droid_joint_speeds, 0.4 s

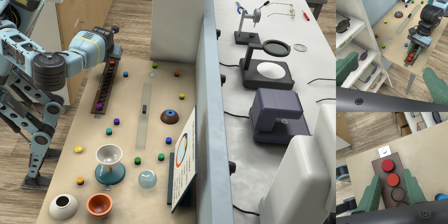R joints 118 48 -98 121 -90 51 -9, 449 -86 895, 9 53 -85, 99 -17 0, 36. L joints 106 46 -26 130 -85 89 7, 411 140 1201, 46 -67 -58, -89 -38 -27, 110. Torso joints 384. Base. Camera 636 -1373 1781, 4 74 -67, 100 1 7

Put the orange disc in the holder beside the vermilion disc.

[0.14, -0.03, 0.12, -0.14, 0.03, 0.13, 0.32, 0.67, 0.00, 0.00, 0.00, 0.00, 0.00, 0.00, 0.00, 0.00, 0.000, 0.000, 0.000, 0.000]
